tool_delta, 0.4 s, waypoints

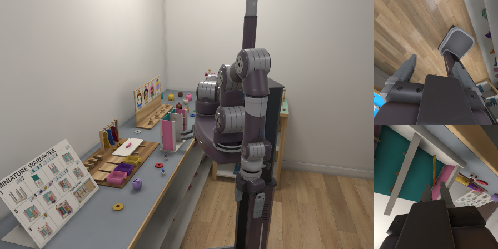R -31 767 1678, -94 31 12, 10 60 -79, 24. L 211 661 851, 0 100 0, -48 -1 88, 94. Base. Camera 867, 0 38 93, 100 1 0

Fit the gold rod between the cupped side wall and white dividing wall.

R519511527518498522500 L500500500500500500500 B500500500
